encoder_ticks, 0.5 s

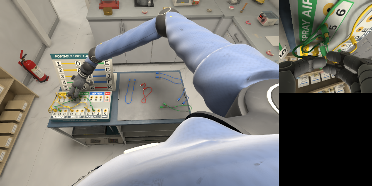R joints 75 21 -110 85 -23 15 -9, 748 198 115, -9 74 -66, -95 15 29, 0, tips 0 -10 160, 15 11 160, -15 5 161. Torso joints 920. Base. Head -25 58. Camera 121 -34 900, 47 -22 -85, -43 -90 0
2904,2284,797,3018,1785,2214,1950,0,0,-10,160,15,11,160,-15,5,161,920,0,0,2048,1760,2711

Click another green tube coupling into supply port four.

2889,2265,799,3004,1789,2204,1948,0,0,-4,156,15,8,158,-15,-1,157,920,0,0,2048,1762,2711
